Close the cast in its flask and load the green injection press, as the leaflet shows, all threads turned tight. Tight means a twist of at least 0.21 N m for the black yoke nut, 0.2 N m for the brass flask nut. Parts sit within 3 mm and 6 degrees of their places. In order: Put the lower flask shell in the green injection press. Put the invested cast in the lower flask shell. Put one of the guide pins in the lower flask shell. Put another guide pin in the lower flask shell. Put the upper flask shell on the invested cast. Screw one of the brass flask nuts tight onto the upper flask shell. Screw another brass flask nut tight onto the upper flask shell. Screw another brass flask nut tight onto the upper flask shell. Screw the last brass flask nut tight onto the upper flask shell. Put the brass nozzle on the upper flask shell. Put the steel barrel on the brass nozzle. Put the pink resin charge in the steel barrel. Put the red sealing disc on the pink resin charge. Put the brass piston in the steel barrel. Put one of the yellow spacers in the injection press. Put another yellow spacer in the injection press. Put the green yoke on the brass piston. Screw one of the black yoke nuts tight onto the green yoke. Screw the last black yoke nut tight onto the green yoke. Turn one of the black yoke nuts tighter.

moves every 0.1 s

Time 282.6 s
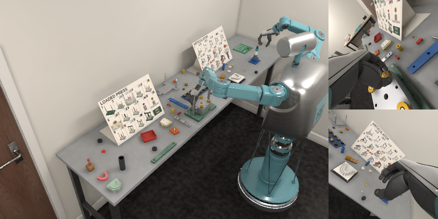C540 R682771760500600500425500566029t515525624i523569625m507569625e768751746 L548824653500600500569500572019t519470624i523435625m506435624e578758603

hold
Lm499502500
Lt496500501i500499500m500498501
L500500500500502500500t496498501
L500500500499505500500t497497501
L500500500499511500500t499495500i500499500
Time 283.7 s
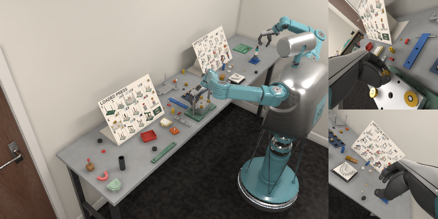C540 R682771760500600500425500566029t515525624i523569625m507569625e768751746 L549824653500600499589500546013t518464623i524436624m506436624e577756595

L500499499500518500500t501466483i497517494
L499499499500517500500t500467482
L499500499500517500500t499467482
L499500499500518500500e501495483
L499499499500518500500t496468482i497518493m501513493
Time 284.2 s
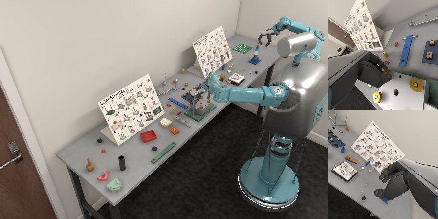C540 R682771760500600500425500566029t515525624i523569625m507569625e768751746 L549824653500600499599500516011t522463623i524436625m504438624e577755587

L499499499500517500500t494468483
L499499499500512500500
L500499499501508500500t492469483
L500499499501506499500
L500499499500506499500t491469483m501513494
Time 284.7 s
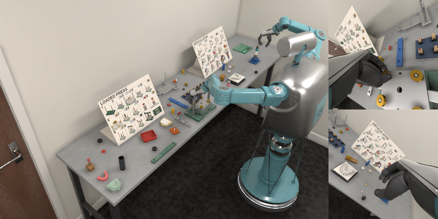C540 R682772760500600500425500566029t515525624i523569625m507569625e768751746 L549824653500600500600500495011t523463623i522436625m505438623e578755581

L500499499500506500500
L499499499500506500500t490469484
L499499498500506500500t490470484i499515495m501516493
L499499498500506500500
L499499498500505500500t489469483i498513495
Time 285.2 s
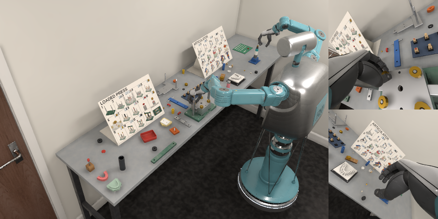C540 R682771760500600500425500566029t515525624i523569625m507569625e768751746 L549824653500600500599500484009t522462623i524440624m506437624e578755578

L499499498500506500500
L499499498500506500500t487470484i498511496
L499499498500506500500
L500500499500499500500
Lt489473485i499506498m498518491
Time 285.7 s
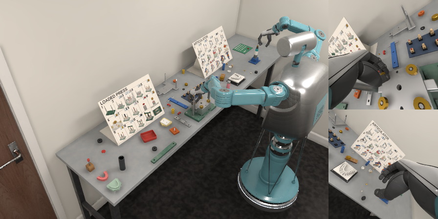C540 R682772760500600500425500566029t515525624i523569625m507569625e768751746 L549824654499600500597501477004t517460622i523448621m508433625e578755577

Lt491475486i500498501m498521490
hold
Lt493476487i499503498m498520490
L500500499500500500500t493477488m497519492
hold
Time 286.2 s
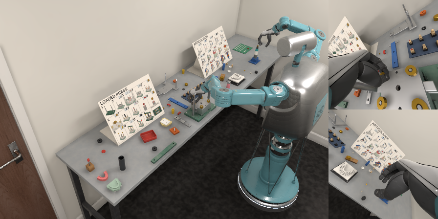C540 R682772760500600500425500566029t515525624i523569625m507569625e768751746 L549824655499600501597501477003t515459622i522449620m507433625e578755578

hold
Lt494475488i499503500m499522490
Lt496482493m499516494
Lt498495498i500499500m499505499
Lt500501500i501498500m499500500
